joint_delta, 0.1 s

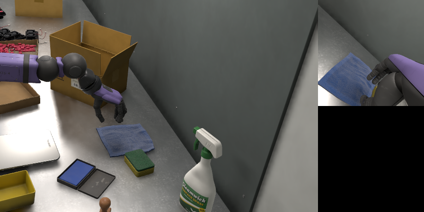R joints 11 14 81 -4 -56 -6, 573 -86 114, 4 -7 -100, 100 -4 4, 34, tips 14 23 122, 21 72 123, 4 72 123, -12 73 120, -28 75 108. Torso joints 377. Camera 162 -1184 908, 40 75 -53, 91 -40 13

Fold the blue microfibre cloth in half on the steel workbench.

R500500505499495501501t500500500i500500500m500500500r500500500l500500500 T474
